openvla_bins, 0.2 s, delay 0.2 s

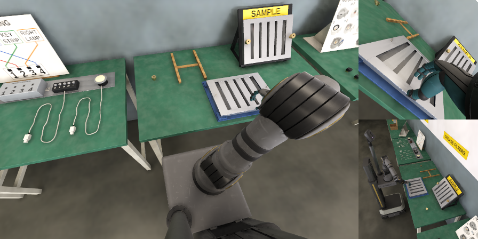R 367 -78 655, -7 44 90, -19 -89 42, 37, tips 13 15 105, 20 64 105, 6 65 105. Base. Camera 602, 0 -50 -86

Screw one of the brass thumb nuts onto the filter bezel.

127 128 128 128 128 128 114 128 128 128 128 128 128 128 128 128 128 128 128
